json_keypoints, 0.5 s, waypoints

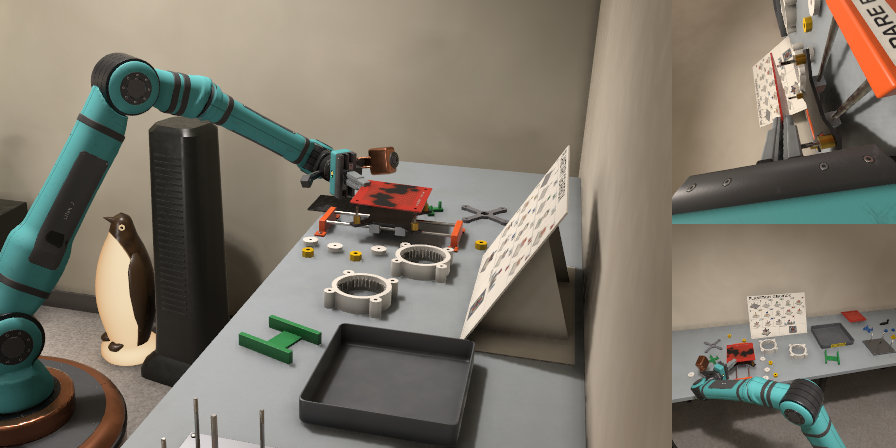R 880 77 96, 30 -95 -4, -1 4 -100, 3. Base. Camera 358 -1676 687, 23 91 -35, 97 -24 2
{"arm": {"points": [843.8, 191.4, 100.8, 880.0, 76.6, 107.5, 879.7, 77.4, 84.9]}, "base": [0.0, 0.0, 0.000]}

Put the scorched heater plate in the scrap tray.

{"arm": {"points": [825.3, 120.5, 160.6, 861.7, 5.7, 161.5, 860.4, 7.0, 141.3]}}
